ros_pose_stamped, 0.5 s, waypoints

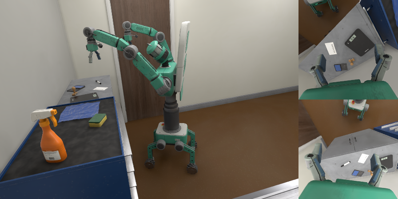R 397 -55 1226, 0 0 -100, 0 100 0, 116. L 536 362 1203, 0 0 -100, 0 100 0, 116. Base. Camera -236 1621 1439, 25 -89 -39, -97 -24 -8
right_pose: {position: {x: 0.3969, y: -0.0553, z: 1.2260}, orientation: {x: 0.000, y: -1.000, z: 0.002, w: 0.001}}
right_gripper: {position: 0.1160}
left_pose: {position: {x: 0.5364, y: 0.3622, z: 1.2027}, orientation: {x: 0.000, y: -1.000, z: 0.001, w: 0.001}}
left_gripper: {position: 0.1160}
base: {forward: 0.0000, left: 0.0000, turn_left: 0.000}

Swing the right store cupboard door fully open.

right_pose: {position: {x: 0.3971, y: -0.0571, z: 1.2256}, orientation: {x: 0.000, y: -1.000, z: 0.000, w: 0.001}}
left_pose: {position: {x: 0.5367, y: 0.3609, z: 1.2027}, orientation: {x: 0.000, y: -1.000, z: 0.000, w: 0.001}}
base: {forward: -0.0986, left: -0.0839, turn_left: 0.220}
